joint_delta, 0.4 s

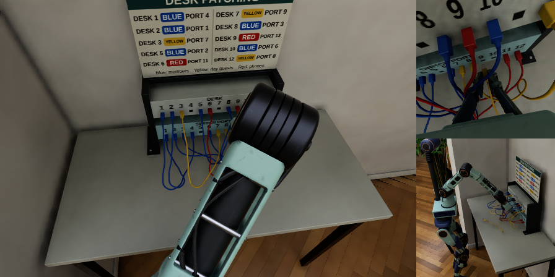R joints 39 42 20 99 19 15 -53, 640 -193 108, 52 8 -85, 15 -99 0, 13. Torso joints 402. Base. Camera 23 -75 820, 64 -1 -77, 1 -100 2

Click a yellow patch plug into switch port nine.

R491509494487498503505487 B500500500
